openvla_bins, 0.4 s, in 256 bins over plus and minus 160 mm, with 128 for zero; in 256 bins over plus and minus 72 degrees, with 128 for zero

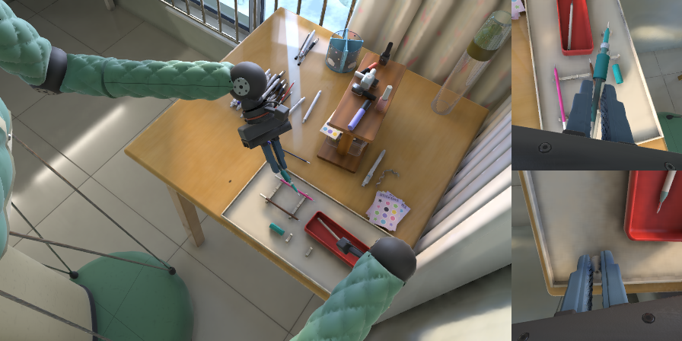R 249 268 886, -1 48 88, 44 -78 44, 11. L 54 -11 897, 35 88 33, -86 44 -26, 11. Base. Camera 1682, 2 -49 -87

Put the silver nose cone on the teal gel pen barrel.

117 100 107 146 127 120 0 128 128 128 128 128 128 0 128 128 128
